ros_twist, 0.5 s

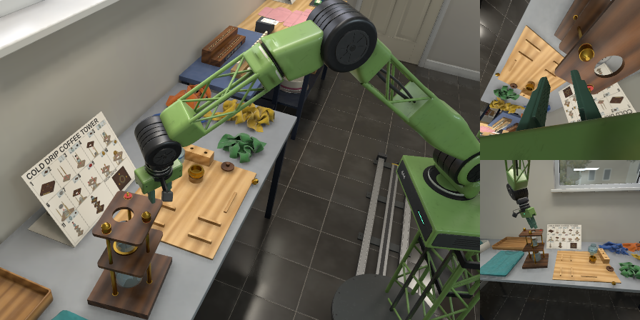R 973 235 369, 4 -25 -97, 78 61 -12, 36. Base. Camera 816 1062 1189, -4 -78 -63, -99 -3 10

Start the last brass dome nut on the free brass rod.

twist: {linear: {x: -0.071, y: -0.085, z: -0.041}, angular: {x: -0.56, y: 0.27, z: 1.14}}
gripper: {position: 0.036}
cmd_vel: {linear: {x: 0.000, y: 0.000}, angular: {z: 0.000}}
